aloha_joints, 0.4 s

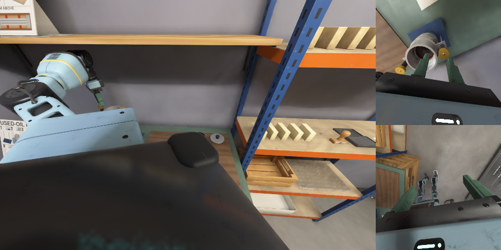R joints 146 43 -101 90 121 -109 49, 431 -259 483, 0 -1 -100, 0 -100 1, 110. L joints 98 127 -74 58 87 -101 130, -71 828 282, 0 1 -100, -32 95 0, 41. Torso joints 492. Base. Head 64 38. Camera 84 78 599, 34 71 -62, 90 -44 0
[1.713, 2.221, -1.293, 1.014, 1.513, -1.767, 2.264, 0.37, 2.555, 0.749, -1.764, 1.566, 2.114, -1.894, 0.850, 1.00, 0.492, 0.000, 0.000, 0.000, 1.118, 0.664]

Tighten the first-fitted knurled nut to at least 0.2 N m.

[1.685, 2.281, -1.310, 1.363, 1.618, -1.750, 2.626, 0.37, 2.557, 0.748, -1.763, 1.566, 2.115, -1.895, 0.850, 1.00, 0.492, 0.000, 0.000, 0.000, 1.116, 0.664]
